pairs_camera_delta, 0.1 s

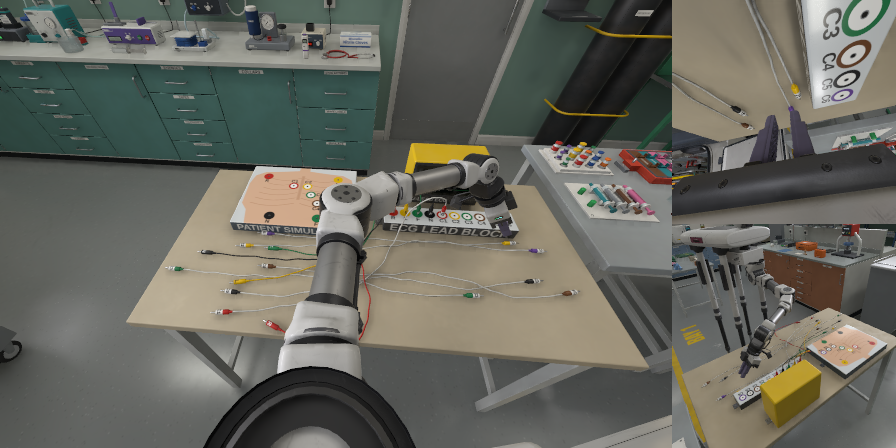R 462 12 748, 59 62 51, 16 -71 68, 17. Base. Camera 1468, 0 -68 -74

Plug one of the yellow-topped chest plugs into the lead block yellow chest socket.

position x=+1 y=+20 z=+24 rotation rx=-0.8 ry=+0.9 rz=-11.0 | base forward=+0 left=+0 turn_left=+0.0
